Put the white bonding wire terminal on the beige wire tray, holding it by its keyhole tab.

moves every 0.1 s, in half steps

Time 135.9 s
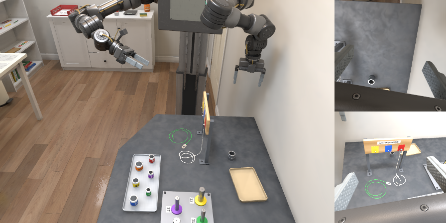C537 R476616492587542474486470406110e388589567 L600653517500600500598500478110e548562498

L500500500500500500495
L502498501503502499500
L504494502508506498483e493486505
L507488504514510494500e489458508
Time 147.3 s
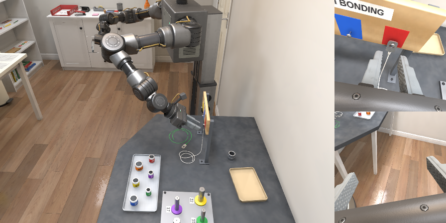C537 R397651610513542410409470473110e428624722 L536672456584554497496500400026e441599498

L529518502
L518512501
L511506501
hold
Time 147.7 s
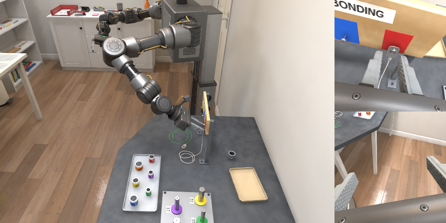C537 R397651610513542410409470473110e428624722 L541675456584554497497500400026e442602496

hold
L500500500500500500495
hold
hold
L500500500500500500495
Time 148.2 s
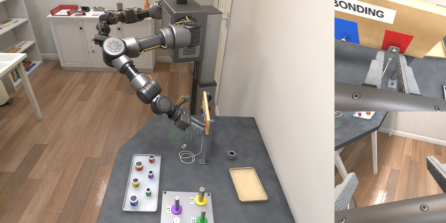C537 R397651610513542410409470473110e428624722 L541675456584554497497500400021e442603496

hold
L500500500500500500495
hold
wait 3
L500496500
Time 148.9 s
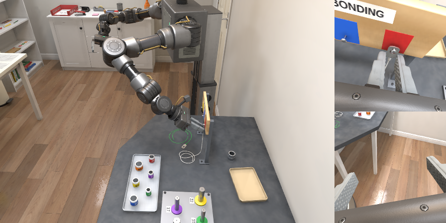C537 R397651610513542410409470473110e428624722 L540675456584554497497500400016e442603496

L500492500e501486494
L500490500e502484496
L500492500e500490500
L500494500e499496502
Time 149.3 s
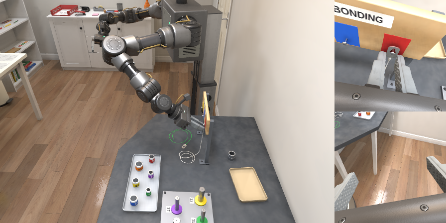C537 R396650610513542410409470473110e428623722 L540673456584554497497500400016e443600495

Le499502502
L496496500
L493500501
L491500500
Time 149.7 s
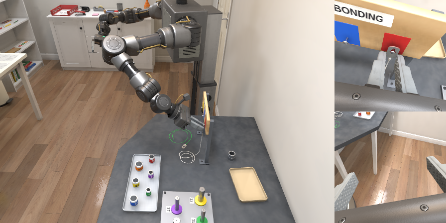C537 R397651610513542410409470473110e428624722 L540673456584554497497500400016e442600496

L490500501
L484500500
L478500502
L479500500
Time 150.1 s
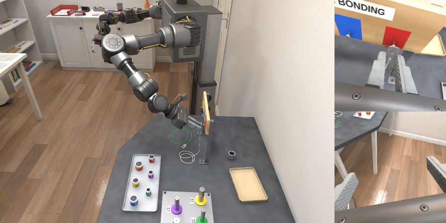C537 R397651610513542410409470473110e428624722 L537673456584554497497500400016e441599498

L484500500
hold
hold
hold
